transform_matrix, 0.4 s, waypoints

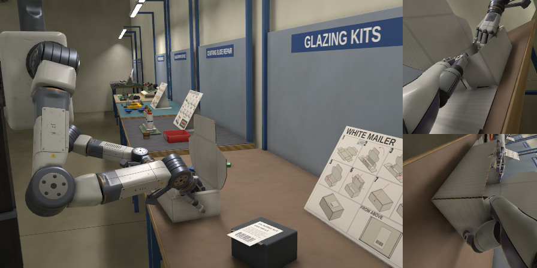R 444 -295 31, 59 -11 -80, 20 98 2, 14, tips 14 37 121, 20 66 124, 4 66 124, -12 65 122, -27 66 109. L 449 -33 7, 5 -59 -81, -32 75 -57, 26, tips 50 -106 74, 27 -141 100, 4 -153 102, -17 -144 98, -40 -123 86. Base. Camera -101 -1285 480, 48 86 -18, 87 -49 -3
right matrix: -0.785 0.205 0.585 0.444 0.176 0.979 -0.106 -0.295 -0.594 0.020 -0.804 0.031; gripper: 0.014; thumb: 0.014 0.037 0.121; index: 0.020 0.066 0.124; middle: 0.004 0.066 0.124; ring: -0.012 0.065 0.122; little: -0.027 0.066 0.109
left matrix: -0.945 -0.322 0.054 0.449 -0.290 0.753 -0.590 -0.033 0.149 -0.574 -0.805 0.007; gripper: 0.026; thumb: 0.050 -0.106 0.074; index: 0.027 -0.141 0.100; middle: 0.004 -0.153 0.102; ring: -0.017 -0.144 0.098; little: -0.040 -0.123 0.086
base: 0.000 0.000 0.000

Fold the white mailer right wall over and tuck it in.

right matrix: -0.787 0.206 0.581 0.445 0.177 0.978 -0.107 -0.296 -0.591 0.019 -0.807 0.028; gripper: 0.000; thumb: 0.019 0.065 0.108; index: 0.020 0.048 0.118; middle: 0.004 0.056 0.121; ring: -0.012 0.057 0.119; little: -0.027 0.064 0.109
left matrix: -0.943 -0.330 0.035 0.448 -0.290 0.768 -0.570 -0.032 0.161 -0.548 -0.821 -0.005; gripper: 0.030; thumb: 0.053 -0.102 0.078; index: 0.027 -0.143 0.097; ring: -0.020 -0.137 0.105; little: -0.040 -0.122 0.086
